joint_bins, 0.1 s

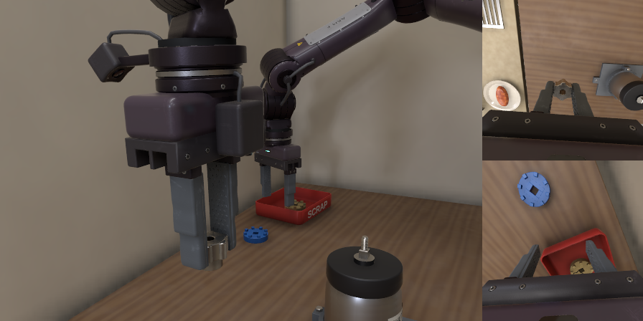R joints -36 115 3 83 -56 23 71, 418 -572 66, 0 0 -100, 48 -88 0, 73. L joints 123 -3 -126 67 -68 45 122, 560 -6 219, 0 0 -100, -60 -80 0, 28. Torso joints 733. Base. Camera 552 300 358, -6 -97 -23, -100 7 -3

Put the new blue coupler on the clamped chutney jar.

117 137 137 130 133 129 128 169 128 128 128 128 128 128 128 2 128 128 128 128
